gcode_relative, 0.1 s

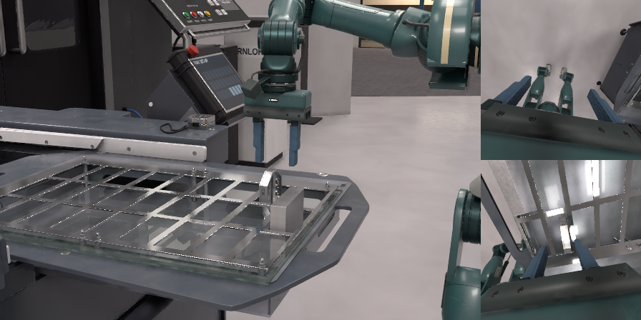R 310 -477 135, 0 -1 -100, 1 -100 1, 52. L 352 -4 267, 0 0 -100, 0 -100 0, 110. Camera 1326 -136 411, -90 -36 -25, -37 93 0

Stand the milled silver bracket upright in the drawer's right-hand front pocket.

T1 G91 G1 X-0.5 Y-0.8 Z-1.1
